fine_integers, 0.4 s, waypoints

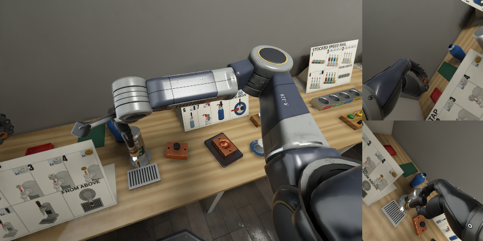R 449 54 320, -1 0 -100, 93 37 -1, 25, tips 15 27 124, 24 66 125, 6 67 125, -10 43 56, -22 42 51. L 492 364 378, 32 12 -94, -89 39 -25, 14, tips 15 -31 124, 24 -60 125, 7 -60 125, -10 -43 56, -22 -42 51. Base. Head -17 49. Camera 107 -22 726, 63 -20 -75, -30 -95 0
44893,5448,32016,-17532,-26004,41,2464,1485,2700,12405,2355,6630,12475,608,6699,12457,-989,4267,5609,-2194,4220,5059,49221,36353,37759,-15633,23221,-1095,1440,1505,-3066,12420,2361,-6020,12522,665,-5991,12504,-1050,-4299,5564,-2210,-4207,5119,0,0,0,-3018,8494

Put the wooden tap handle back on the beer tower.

45117,5408,31964,-26891,-16377,70,979,1557,4263,11991,2252,6006,12318,579,5953,12198,-1000,4290,5607,-2159,4222,5047,49271,36405,37741,-15630,23219,-1101,22,1611,-4081,12133,2240,-5368,12317,641,-5687,12417,-1072,-4326,5530,-2139,-4123,5189,23,6,1,-2994,8483
